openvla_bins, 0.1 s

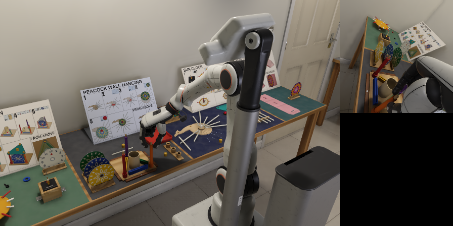R -89 148 1359, -11 87 48, -99 -7 -11, 7, tips 21 46 176, 22 88 178, 9 61 97, -14 57 87, -31 56 81. Base. Camera 923, 2 -88 -48

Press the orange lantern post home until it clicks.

128 124 126 128 128 128 13 128 128 128 128 128 128 128 128 128 128 128 128 129 127 129 128 128 128
